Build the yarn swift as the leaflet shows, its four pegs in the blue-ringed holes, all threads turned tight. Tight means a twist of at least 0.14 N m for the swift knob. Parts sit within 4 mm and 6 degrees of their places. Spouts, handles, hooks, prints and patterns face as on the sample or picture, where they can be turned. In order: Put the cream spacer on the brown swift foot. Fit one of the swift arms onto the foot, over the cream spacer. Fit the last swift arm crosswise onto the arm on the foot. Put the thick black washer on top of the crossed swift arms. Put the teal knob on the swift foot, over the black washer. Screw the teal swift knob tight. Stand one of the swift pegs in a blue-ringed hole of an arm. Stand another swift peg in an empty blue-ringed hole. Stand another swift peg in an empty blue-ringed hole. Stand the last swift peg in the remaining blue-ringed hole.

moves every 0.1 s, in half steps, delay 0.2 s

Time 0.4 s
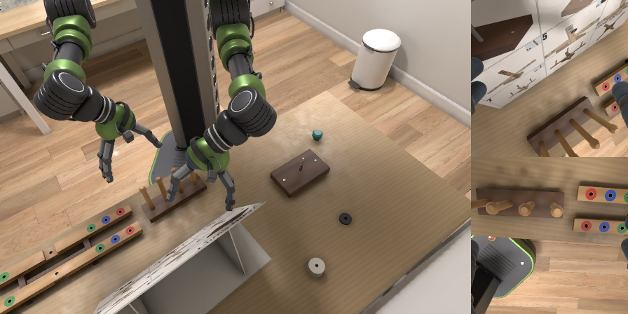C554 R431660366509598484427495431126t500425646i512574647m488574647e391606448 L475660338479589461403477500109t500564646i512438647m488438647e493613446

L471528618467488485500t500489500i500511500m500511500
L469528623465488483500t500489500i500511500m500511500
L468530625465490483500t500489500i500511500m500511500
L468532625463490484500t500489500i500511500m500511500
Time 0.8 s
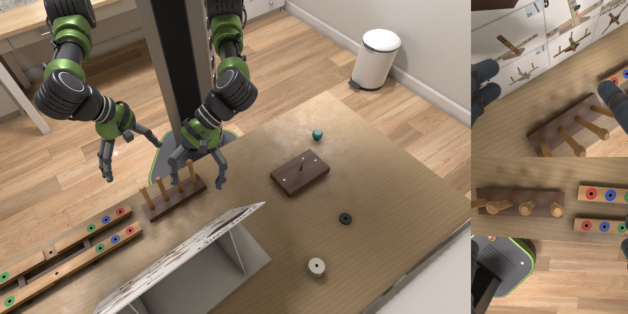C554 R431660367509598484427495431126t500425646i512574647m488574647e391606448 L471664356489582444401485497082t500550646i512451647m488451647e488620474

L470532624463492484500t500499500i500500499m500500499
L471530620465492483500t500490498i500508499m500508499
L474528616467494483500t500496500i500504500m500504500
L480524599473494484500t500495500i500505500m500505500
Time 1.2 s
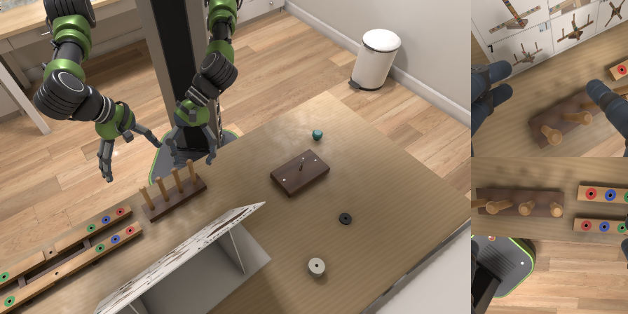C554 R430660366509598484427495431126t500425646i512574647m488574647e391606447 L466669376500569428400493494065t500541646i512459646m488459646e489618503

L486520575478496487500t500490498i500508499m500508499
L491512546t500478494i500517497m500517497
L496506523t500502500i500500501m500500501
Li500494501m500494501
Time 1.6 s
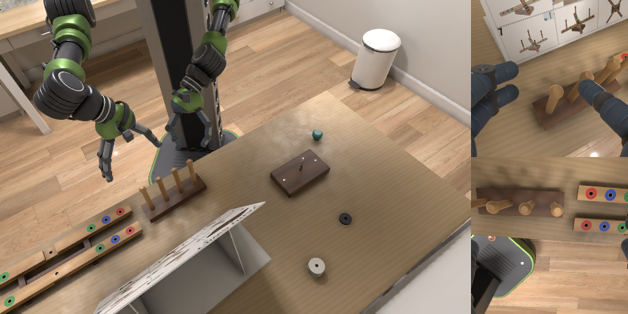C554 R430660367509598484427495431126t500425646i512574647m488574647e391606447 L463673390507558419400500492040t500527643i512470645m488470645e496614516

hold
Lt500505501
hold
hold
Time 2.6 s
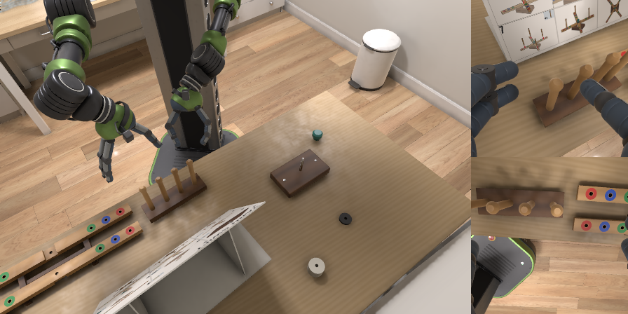C554 R430660366509598484427495431126t500425646i512574647m488574647e391606447 L463673391507558419400500492055t500537645i512464646m488464646e497613517

B501500503
B502502512
B505504525
B507506538
B509507549
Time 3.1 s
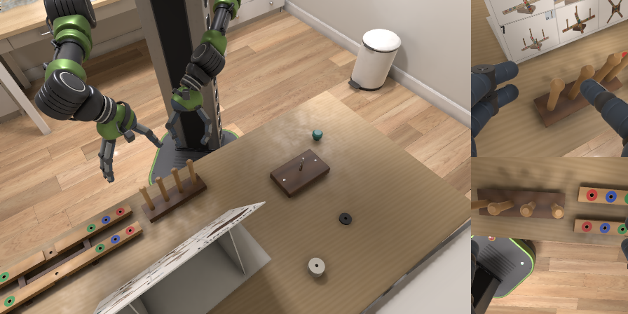C554 R434660366510598484429495430126t500425646i512574647m488574647e394606445 L465673391509558419401500490055t500537645i512464646m488464646e497613518

B511509559
B512511567
L501498504 B513512573
B514513578
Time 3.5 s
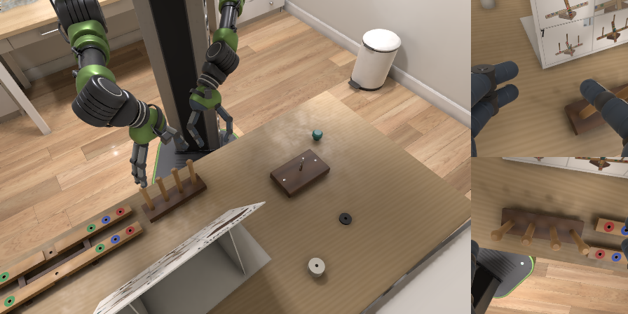C554 R458660363512598485440495420126t500425646i512574647m488574647e408606434 L486673392521558421403500475055t500537645i512464646m488464646e498613523

B515513580
B514513581
B514512578
B513512574
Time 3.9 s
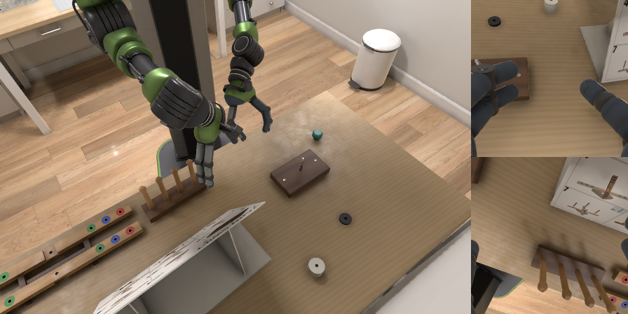C554 R495660365515598488460495409126t500425646i512574647m488574647e431606424 L516673400538558428411500454055t500537645i512464646m488464646e498613531

B512511568
B510509560
B509507550
B507506539
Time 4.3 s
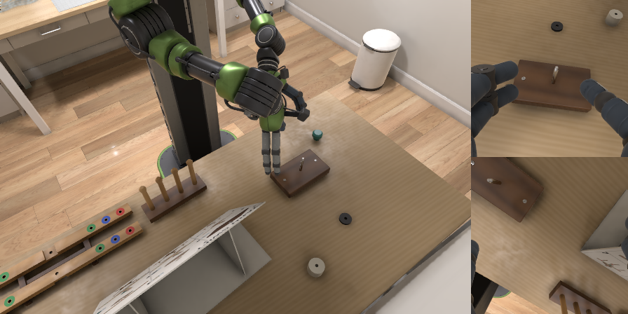C554 R529660375517598492480495402126t500425646i512574647m488574647e452606419 L541673414552558437423500436055t500537645i512464646m488464646e496613538

B505504527
B503502514
hold
hold
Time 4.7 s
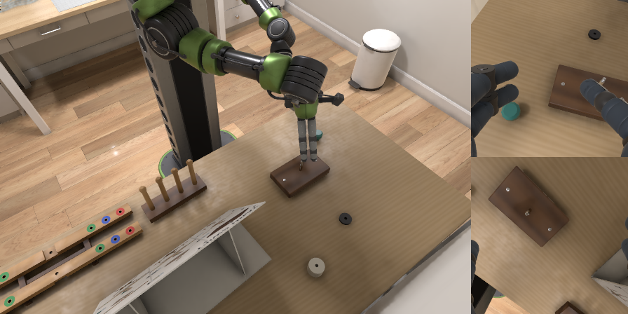C554 R544660383517598493490495401126t500425646i512574647m488574647e461606418 L552673422558558443430500429055t500537645i512464646m488464646e495613540

hold
hold
hold
R498498500t500501500i500499500m500499500 L502500500
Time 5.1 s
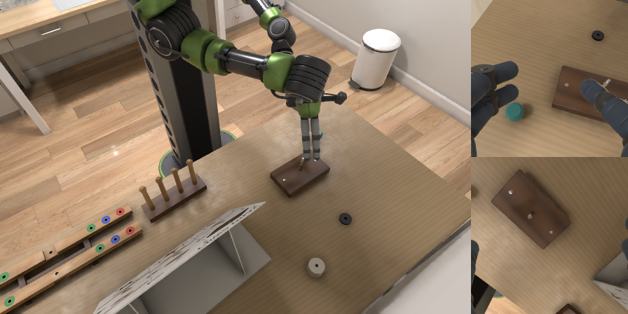C554 R544660383518598494490495401126t500425646i512574647m488574647e461606418 L552673422558558443430500429055t500537645i512464646m488464646e495613540

R489488494499504494500t500509500i500491500m500491500 L518502497503502504500
R477474485498508488500t500512500i500488500m500488500 L538502496507506507500
R461454472499516480500t500511499i500489499m500489499 L568500505512510512500
R449438462498522474500t500510499i500490499m500490499 L590494520514512514500
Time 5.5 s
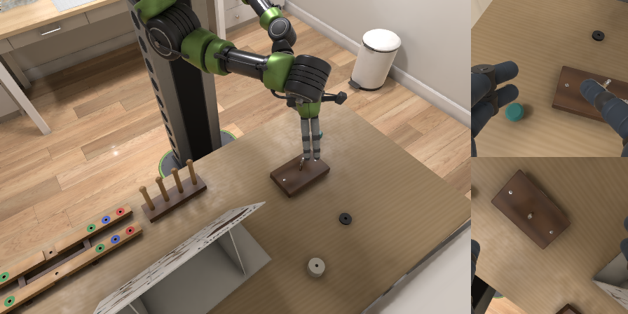C554 R543659382519598493489495401120t500431646i512567647m488567647e459607418 L554673422557559443430500429055t500537645i512464646m488464646e494614537

R442426455497526470500t500511500i500489500m500489500 L602484544516514514500
R438420453495526466500t500512500i500488500m500488500 L600472567514516512500
R437418451493528467500t500512500i500488500m500488500 L589462587509520507500
R437418451490528465500t500512500i500488500m500488500 L577456599500524500500
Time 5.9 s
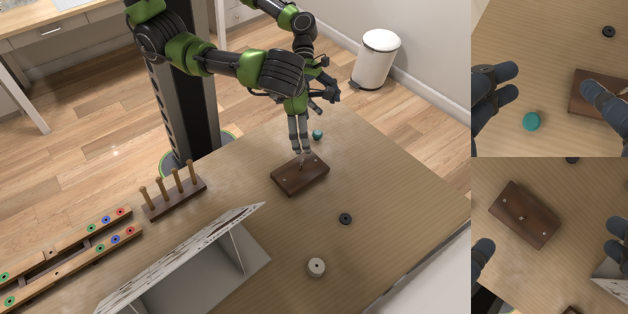C554 R537651377530595489478496402095t500443645i512555646m488555646e451611420 L566673424550566444425500434055t500537645i512464646m488464646e492616527

R437418451489530467500t500512500i500488500m500488500 L567446603491524493500
R437420451489528467500t500505500i500496500m500496500 L559440602486524490500
R437420451487528468500t500516498i500488499m500488499 L554436597484520488500
R439420451485528468500t500503500i500498500m500498500 L549438589484516488500
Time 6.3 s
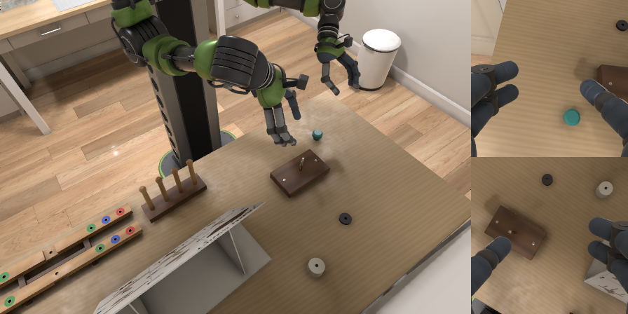C554 R525635367547585477460497408062t500460645i512539647m488539647e437616426 L582665441540567437416499445055t500537645i512464646m488464646e493619513

R440420453485530468500t500515497i500487498m500487498 L538450571489510492500
R440422453483530470500t500496501i500502501m500502501 L527462552491506493500
R442424457483528470500i500503501m500503501 L513478528
R445430458482526475500
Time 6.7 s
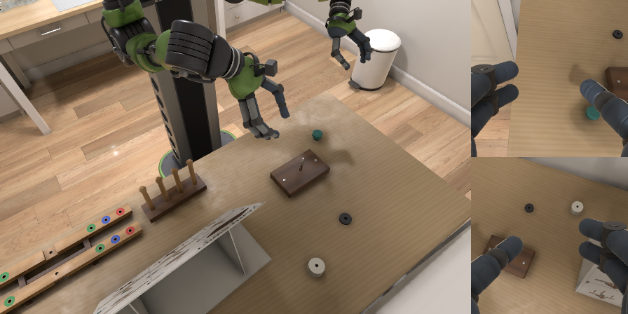C554 R516621358557573461445499417042t500471644i512530646m488530646e430618430 L590655455538559429412500453055t500537645i512464646m488464646e499620508

R456444467485520480500i500502500m500502500 L501496504
R468458475488516486500
R482476487
hold
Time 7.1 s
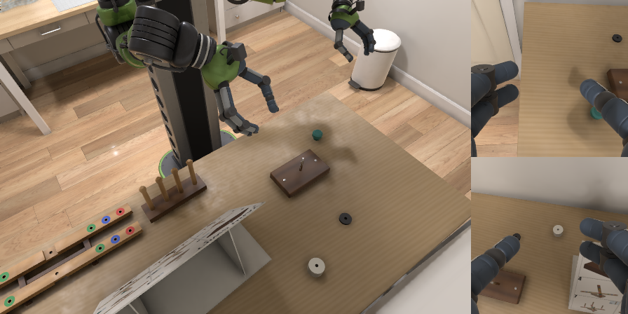C554 R507610351560560447434500425054t500464646i512535647m488535647e426619434 L591653457538557427411500454055t500537645i512464646m488464646e500620508

hold
hold
hold
hold
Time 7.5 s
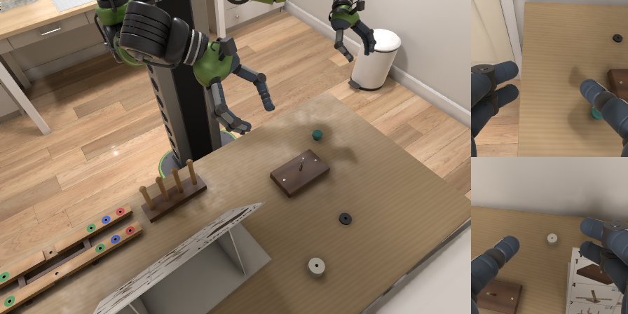C554 R506608350559558444431500427054t500464646i512535647m488535647e426619434 L592653457538557427411500454055t500537645i512464646m488464646e500620508

R496498503
hold
R496498503
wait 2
R498502502 L498500500
R498508502e500510502 L498508500e500510500
R498520502e500522500 L498520502e500522500
R498534502e500536500 L498534502e500538500
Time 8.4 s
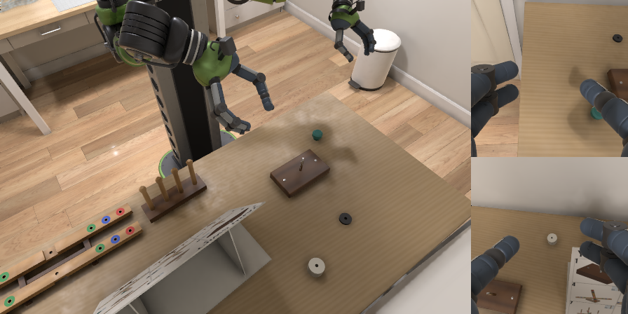C554 R505608350559558444431500427054t500464646i512535647m488535647e426620435 L592653457538557427411500454055t500537645i512464646m488464646e500620508

R498546502e500546500 L498546502e500546500
R498558502e499552504 L498558500e500552500
R498562502e497554505 L498562500e502554500
R498562502e497554505 L498562502e502554500
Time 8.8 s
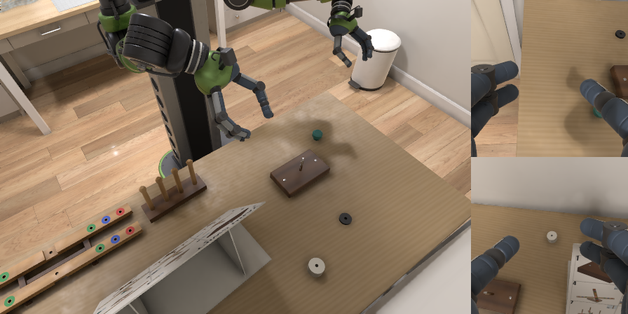C554 R505616350559558444431500427054t500464646i512535647m488535647e426627435 L592661457538557427411500454055t500537645i512464646m488464646e500627508

R498554500e500554502 L498554502e502554500
R498550500e500554500 L498550502e500554500
R498550500e500554500 L498550500e500554500
R498552502e500554500 L498554500e500554500
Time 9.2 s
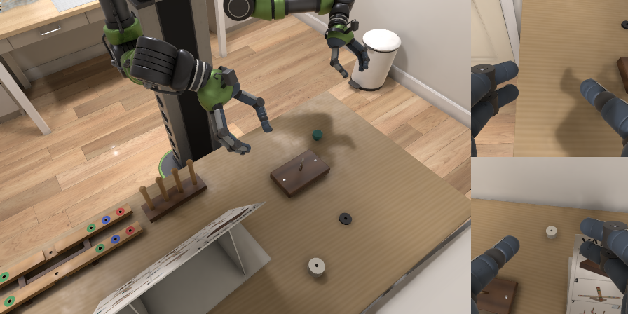C554 R505626350559558444431500427054t500464646i512535647m488535647e425636435 L591671457538557427411500454055t500537645i512464646m488464646e500636508

R498552502e500554500 L498552500e502554500
R498552502e500554500 L498552502e502554500
R498552502e500554500 L498552502e502554500
R498554502e500554500 L498554502e502554500
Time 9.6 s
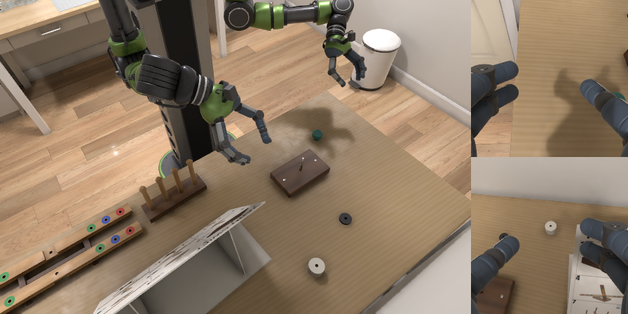C554 R505635350559558444431500427054t500464646i512535647m488535647e425645435 L591680457538557427411500454055t500537645i512464646m488464646e500645508

R498554500e500554500 L498554502e502554500
R498552500e500554500 L498552502e502554500
R498550500e500554500 L498550500e502554500
R498550502e500554500 L498550500e502554500
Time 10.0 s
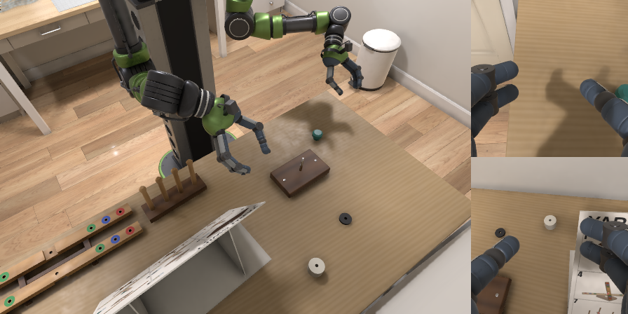C554 R505644350559558444431500427054t500464646i512535647m488535647e425654435 L591689457538557427411500454055t500537645i512464646m488464646e500654508

R498552502e500554500 L498552500e502554500
R498552502e500554500 L498552502e502554500
R498550502e500554500 L498550502e502554500
R498546500e502554498 L500546502e502554500
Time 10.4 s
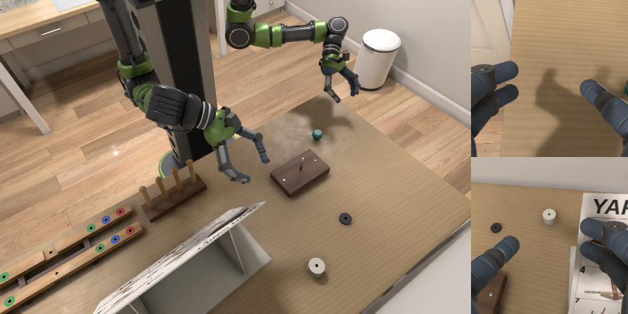C554 R505653350559558444431500427054t500464646i512535647m488535647e425663435 L591698457538557427411500454055t500537645i512464646m488464646e500663508

R498536500e503550493 L500536500e502550500
R498524500e503536495 L500524500e502536500
L498510500
hold
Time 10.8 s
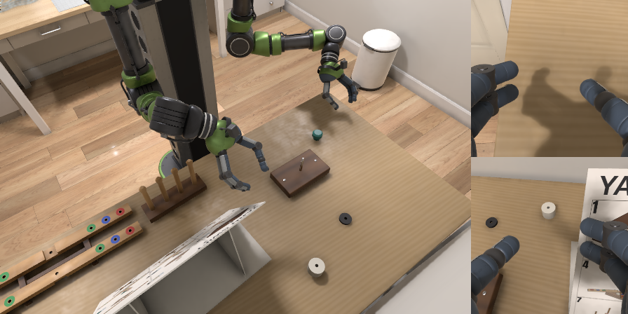C554 R505660350559558444431500427054t500464646i512535647m488535647e426671435 L592705457538557427411500454055t500537645i512464646m488464646e500671508

hold
hold
R515508504502504502500
R535516504505510503500
R564530506509518507500
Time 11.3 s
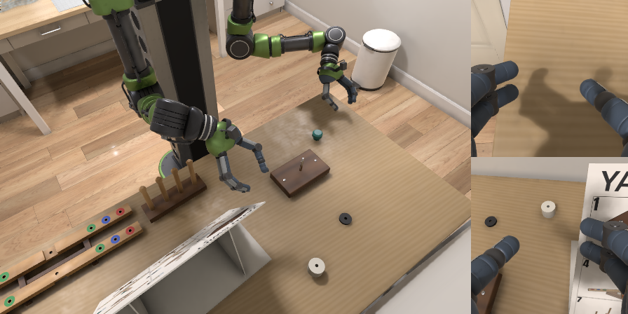C554 R506660350559558444431500428054t500464646i512535647m488535647e426672434 L591705457538557427411500454055t500537645i512464646m488464646e499672508

R587538502510524509500
R605544495511528508500
R613544484509532507500
R608548464507536505500
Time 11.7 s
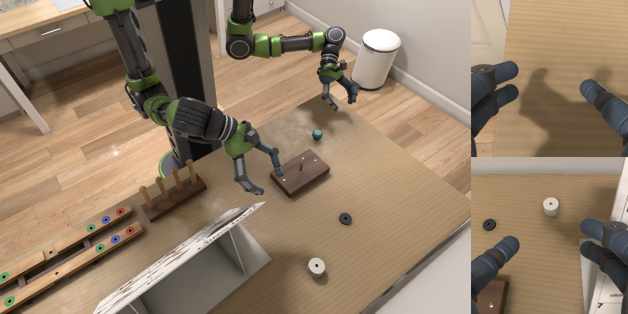C554 R518666350549564441423500437054t500464646i512535647m488535647e431671432 L591705457538557427411500454055t500537645i512464646m488464646e500672508

R597554448505538503500
R576566433502538502500
R559576424502536500500
R546586420502534500500
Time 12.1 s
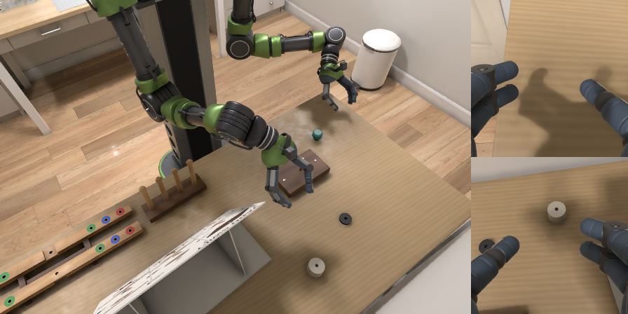C554 R535676342534567434411500454054t500464646i512535647m488535647e441668426 L591705457538557427411500454055t500537645i512464646m488464646e499672508

R538588421504532499500
R533590426504530501500
R526584433504528501500
R520570446504522501500
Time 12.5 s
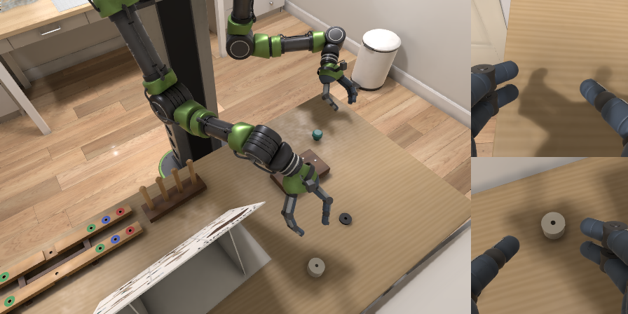C554 R542690328520569430404500472054t500464646i512535647m488535647e450663419 L591705457538557427411500454055t500537645i512464646m488464646e499672508

R512550460504516499500
R504528477
hold
hold
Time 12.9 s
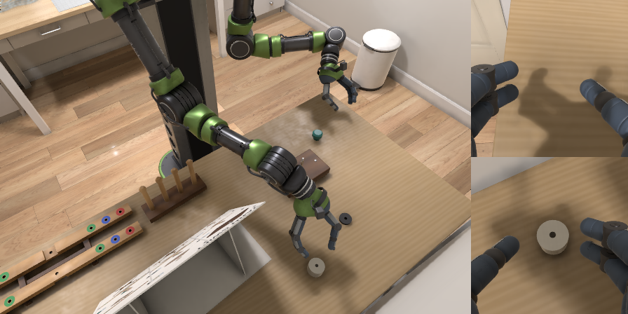C554 R545700321513571430402500483054t500464646i512535647m488535647e456659414 L592705457538557427411500454055t500537645i512464646m488464646e499672508

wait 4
R498500498
hold
hold
hold
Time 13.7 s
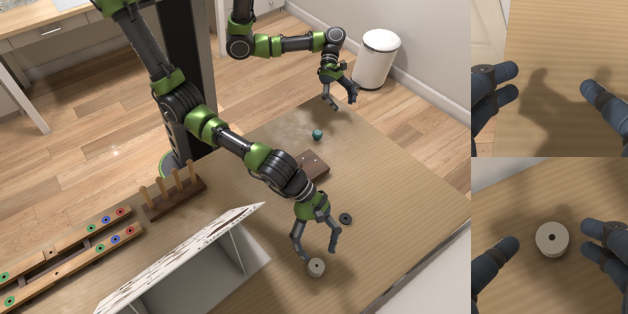C554 R545701320512571430401501483054t500464646i512535647m488535647e456659414 L591705457538557427411500454055t500537645i512464646m488464646e499672508

R499512496
R499526492
R500540488
R500548486
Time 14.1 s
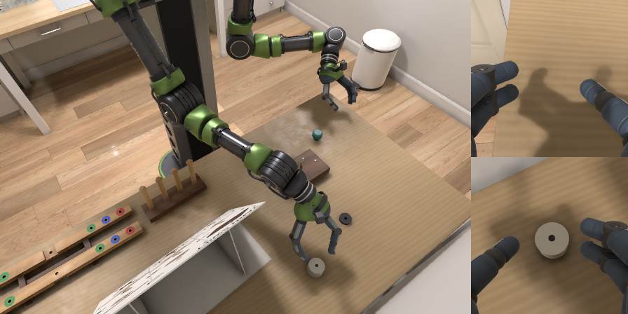C554 R545703319512571430401501483054t500464646i512535647m488535647e457658413 L591705457538557427411500454055t500537645i512464646m488464646e499672508

R500546486
R500542486t500501500
R500534488t500504499i500497499m500497499
R500528490t500502500i500498500m500498500
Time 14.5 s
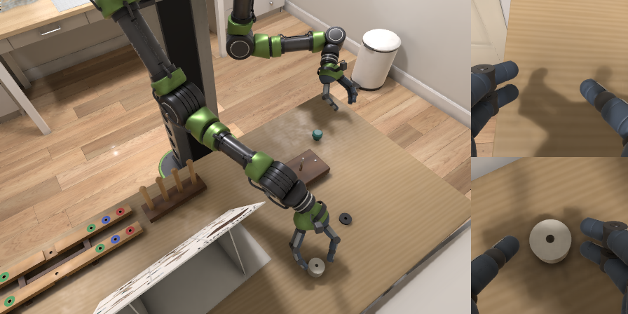C554 R545711317512571430401501483054t500464646i512535647m488535647e458656411 L591705457538557427411500454055t500537645i512464646m488464646e499672508

R499518494t500505499i500496499m500496499
Rt500500501i500499500m500499500
Rt500499500
Rt500504500i500497500m500497500
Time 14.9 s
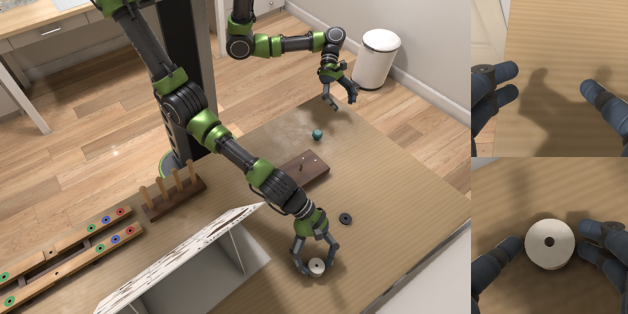C554 R546715315512571430401501483047t500468645i512532646m488532646e460655409 L591705457538557427411500454055t500537645i512464646m488464646e499672508

Ri500496501m500496501
Rt500505500i500496500m500496500
Rt500505500i500495500m500495500
Rt500505500i500495500m500495500
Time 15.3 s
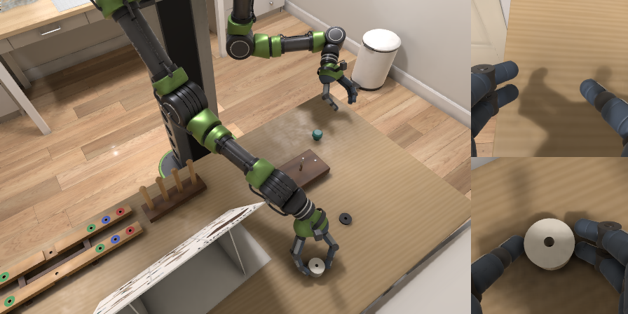C554 R546715315512571430401501483041t500471645i512529647m488529647e460655409 L591705457538557427411500454055t500537645i512464646m488464646e499672508

Rt500499500i500495500m500499500
Rt500499500i500495500m500501500
Rt500505499i500498499m500497499
Rt500511497i500496498m500493498
